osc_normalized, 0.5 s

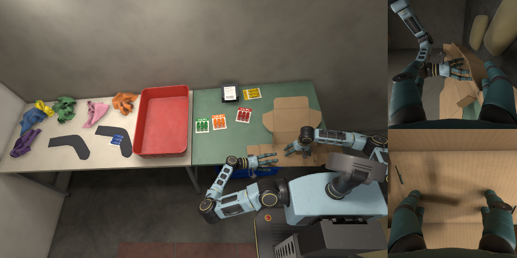R 417 -21 14, 0 0 -100, 2 100 0, 112, tips 19 -66 131, 19 66 131, -19 66 131, -19 -66 131. L 316 158 116, 7 -98 -17, -2 17 -99, 112, tips 19 66 131, 19 -66 131, -19 -66 131, -19 69 130. Base. Camera -194 391 1390, 50 14 -85, 2 -99 -15

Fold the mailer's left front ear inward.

[0.000, 0.000, 0.000, 0.000, 0.000, 0.000, -0.81, -0.011, -0.001, -0.004, 0.000, -0.007, -0.004, 0.000, 0.000, 0.000, 0.000, 0.000, 0.000, 0.331, -0.275, 0.018, 0.000, 0.000, 0.000, -1.00, 0.000, 0.000, 0.000, 0.000, 0.000, 0.000, 0.000, 0.000, 0.000, 0.000, -0.015, 0.002, 0.000, 0.000, 0.000]
